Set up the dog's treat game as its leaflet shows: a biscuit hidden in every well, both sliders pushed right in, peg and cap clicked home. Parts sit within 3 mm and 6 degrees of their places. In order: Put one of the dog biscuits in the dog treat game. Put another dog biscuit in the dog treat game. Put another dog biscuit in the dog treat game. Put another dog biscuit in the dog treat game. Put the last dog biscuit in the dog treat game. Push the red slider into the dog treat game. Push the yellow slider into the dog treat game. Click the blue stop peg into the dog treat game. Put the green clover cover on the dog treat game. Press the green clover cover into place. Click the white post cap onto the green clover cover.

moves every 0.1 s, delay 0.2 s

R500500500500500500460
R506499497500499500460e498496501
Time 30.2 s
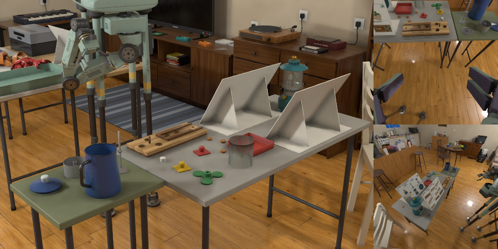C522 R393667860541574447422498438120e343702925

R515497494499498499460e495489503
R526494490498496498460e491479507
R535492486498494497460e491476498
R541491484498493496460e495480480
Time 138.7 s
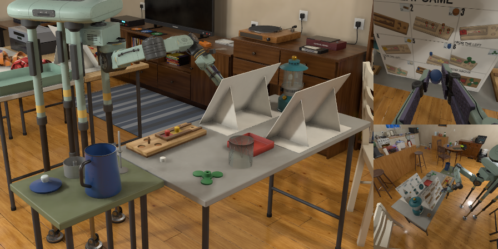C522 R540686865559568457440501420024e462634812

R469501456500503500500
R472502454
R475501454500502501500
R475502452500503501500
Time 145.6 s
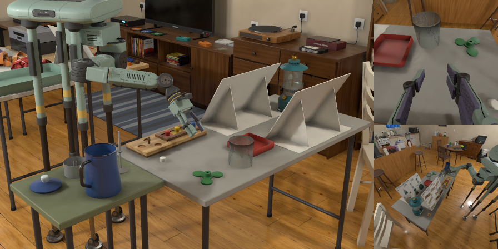C522 R511707752554568451433501426047e388653792

R504500449e514503497
R504502449499500499500e518507496
R505502450499499499500
R505504451
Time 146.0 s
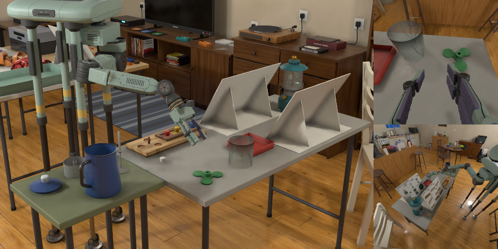C522 R513707730555568451433500425047e394654790

R506505450
R507509452
R507517462499500500500
R508524472
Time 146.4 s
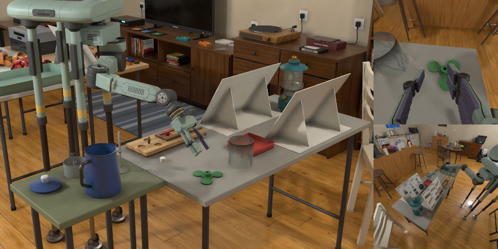C522 R515708708556568452434500425047e404659789

R507524486
R505520494
R503511499
hold
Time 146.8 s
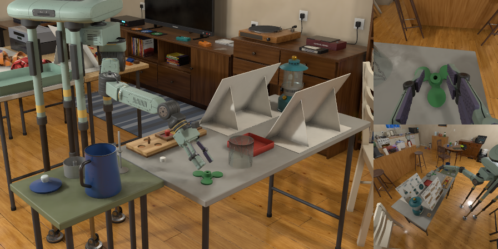C522 R517717698556567452434500425047e416667789

hold
hold
R501507499500500499500
R503512499
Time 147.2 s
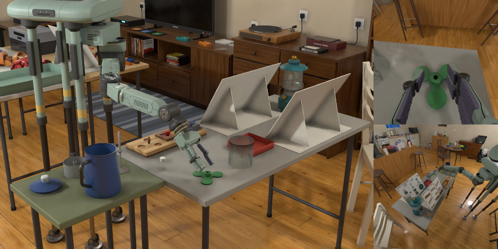C522 R518719697556567451434500425047e418669789

R503514499
R502511499
R501506499
hold
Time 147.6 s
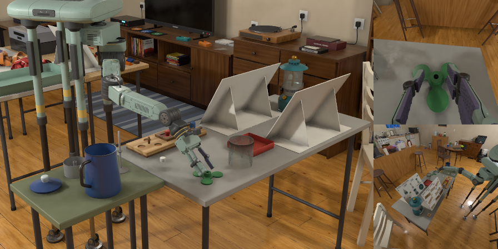C522 R518723697556567451434500425047e419671789

hold
R500500500500500500465
hold
hold
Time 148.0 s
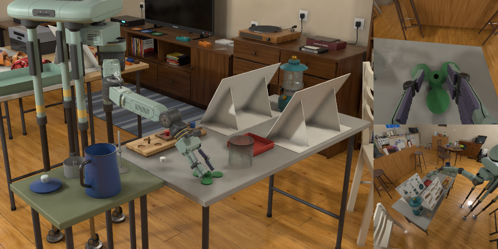C522 R519724697556567451434500425047e420672789

hold
hold
hold
hold
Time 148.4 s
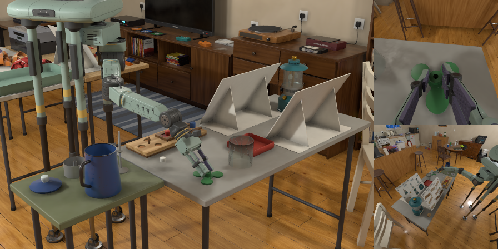C522 R519724697556567451434500425027e420672789

hold
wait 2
R499489500500501500500
R499476500500502500500
R498462502500505500500
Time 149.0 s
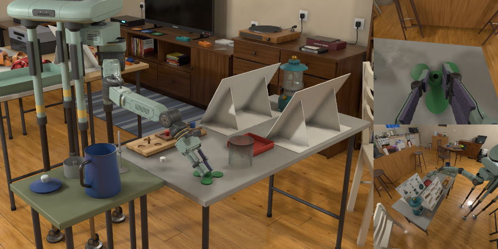C522 R519724697556567451434500425026e420672789

R495458506500507500500
R484463517500507500500
R473473529501507500500
R466483537501510500500
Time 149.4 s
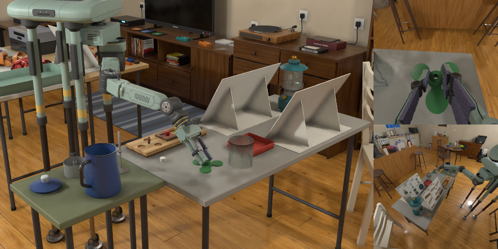C522 R518710698553566447429500429026e416663789

R465491539501512500500
R465496540501512501500
R464497540501511501500
R465498540501511500500
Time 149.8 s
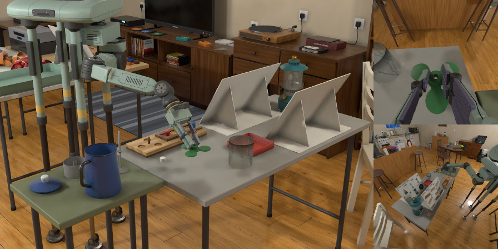C522 R504701713545566440420501441026e397649791

R465500540501510500500
R464501540501510500500
R464501540501509501500
R465501540501510501500
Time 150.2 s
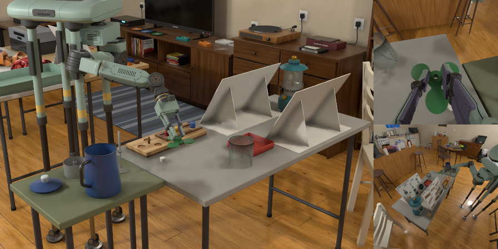C522 R489700730535566434411501454026e382643795

R465502540500511500500e479491512
R465502539500512500500e483492511
R465504538501512501500e486493510
R468508536501509501500e487498509
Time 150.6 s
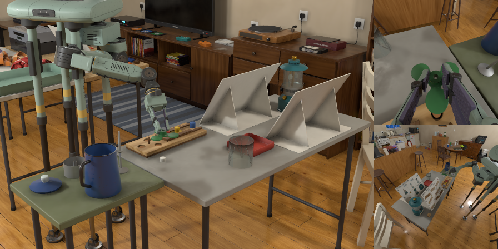C522 R473701748525566429405501468026e371640801

R474513529501506501500e487502507
R485517517e494505502
R496517505500502500500
R501511500
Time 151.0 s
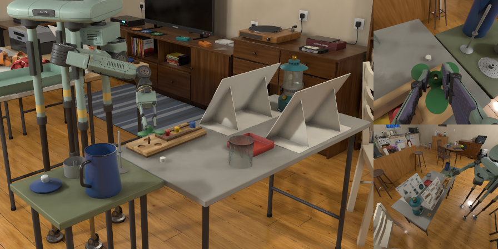C522 R460704763515566427402501481026e364639805

hold
hold
hold
hold
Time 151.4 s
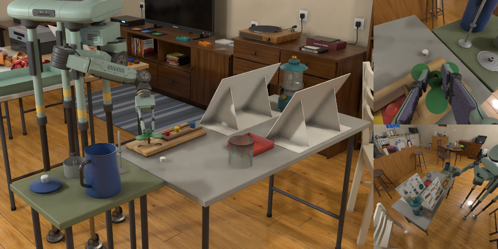C522 R459709765513566426401501483026e364641804

R500501500501500501500
R500502500
R500503500
R500505500
R500505500
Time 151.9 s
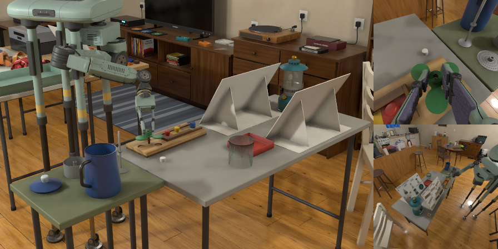C522 R459709765513567427401500483026e365641804

R500505500
R500506500
R500505500
R500505500
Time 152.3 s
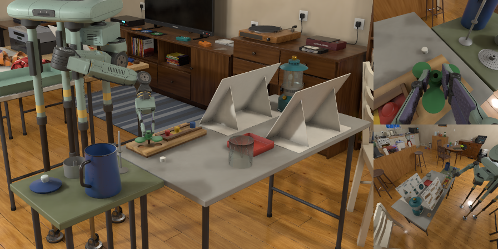C522 R459711765513567427401500483025e365642803

R500505500
R500505500
R500505500
R500505500
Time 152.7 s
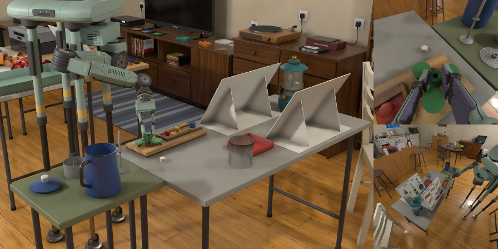C522 R459714765513567427401500483025e365644803

R500505499
R500506499
R500506499
R500506499
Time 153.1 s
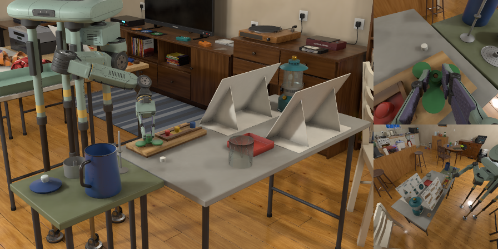C522 R459716765513567427402500483025e366646802

R500505499
hold
R500500500
hold
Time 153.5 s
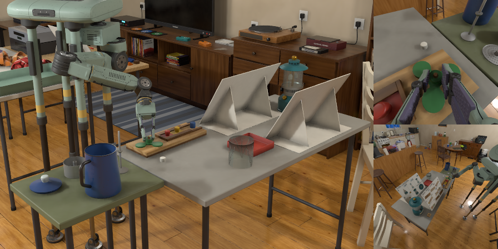C522 R459718765513567427402500483025e366647801

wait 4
R500500499500500500517
hold
hold
hold
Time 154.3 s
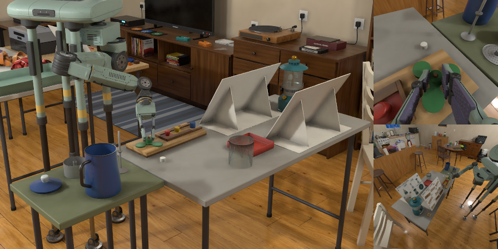C522 R459718765513567427401500483025e366647801

hold
hold
hold
hold
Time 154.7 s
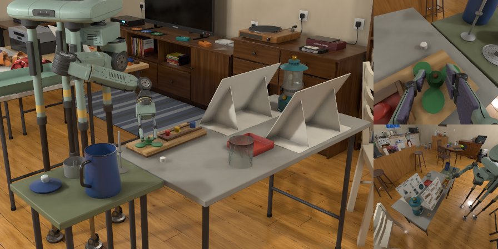C522 R459718765513567427401500483042e366647802

R499499500500500500476
hold
hold
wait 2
R500500500
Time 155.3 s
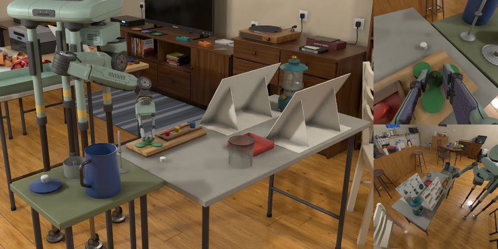C522 R459717765513567427402500483026e366647802

hold
hold
R500500500500499500490
R500500500500496500500
R499500500500494500500
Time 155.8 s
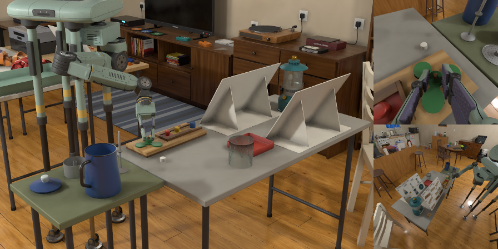C522 R459717765513567427401500483025e366647802

R499500500500492500500
R499500500500491500500
R499500500500492500500
R500500500500494500500
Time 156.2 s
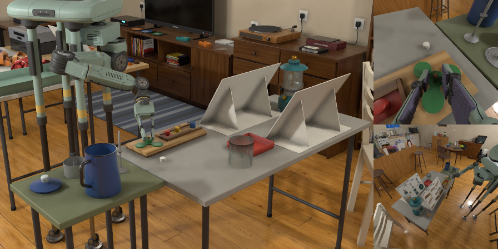C522 R459717765519567428403500475025e362646804

hold
R500500500500499500500
hold
hold
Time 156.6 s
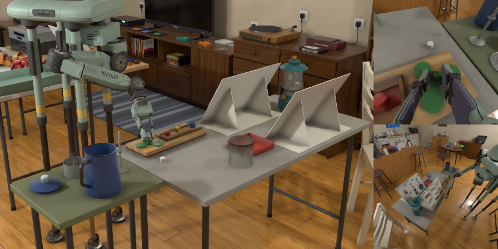C522 R459717765525567430406500466025e358645807

R500500500500500500517
hold
hold
hold
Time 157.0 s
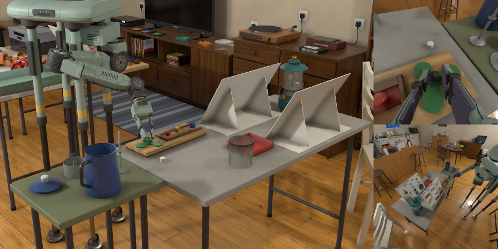C522 R459717765525567430406500466026e358645807

hold
hold
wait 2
R500491500
R501482498500501500503
